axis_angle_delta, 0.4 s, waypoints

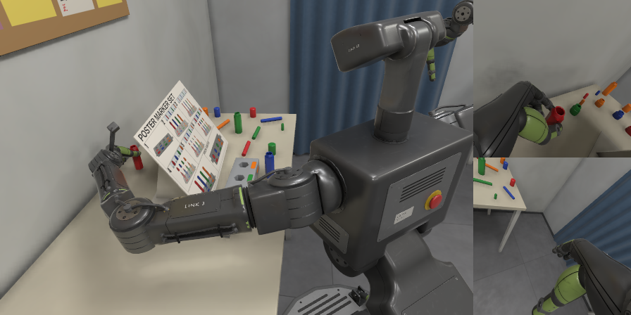R 310 -470 240, 0 0 -100, 100 0 0, 96, tips 15 -12 123, 21 106 124, 4 106 125, -13 107 122, -28 104 102. L 653 443 80, 47 -73 -51, -84 -54 0, 10, tips 15 -29 124, 15 -64 126, 6 -44 68, -10 -40 61, -21 -39 55. Base. Camera -337 499 599, 77 -34 -53, -45 -89 -8

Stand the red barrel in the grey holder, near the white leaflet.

right position: -0.1 0.0 0.0; rotation: 0.68 -0.73 -0.01 0.1
left position: -6.4 1.0 4.6; rotation: -0.08 0.00 -1.00 5.0; gripper: 0.0; thumb: 0.2 -1.7 -0.5; index: 0.2 1.8 -0.6; middle: 0.0 0.0 -0.4; ring: 0.0 -0.1 -0.3; little: 0.0 -0.1 -0.2
base: 0.0 0.0 0.0
